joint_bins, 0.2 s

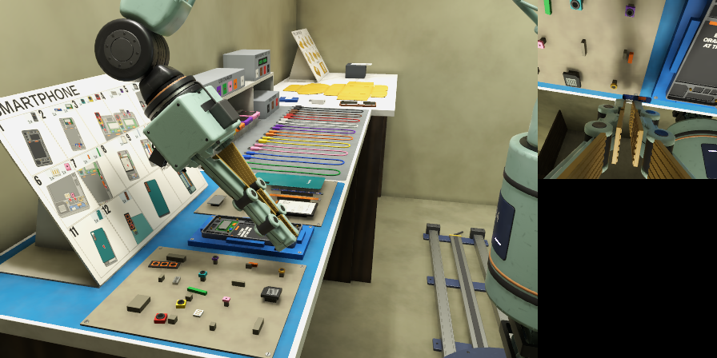R joints -27 48 101 19 69 13, 519 367 865, -65 1 -76, 2 -100 -2, 8. Torso joints 78. Camera 363 976 1181, 26 -90 -35, -96 -27 -1

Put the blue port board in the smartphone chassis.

138 125 138 123 122 123 11 128
